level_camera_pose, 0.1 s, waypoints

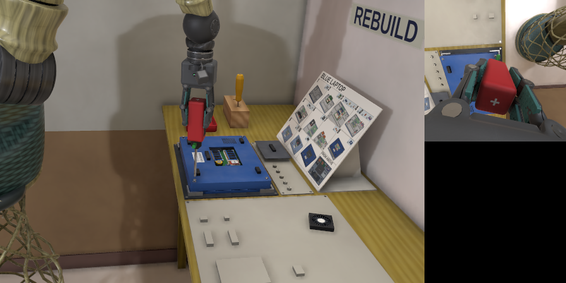R -18 388 1032, 0 100 -1, -98 0 18, 41. Camera 607, 2 40 92, 100 -5 0
R495597508500600499402500518041

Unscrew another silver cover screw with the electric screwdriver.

R498593510500600499402500519032
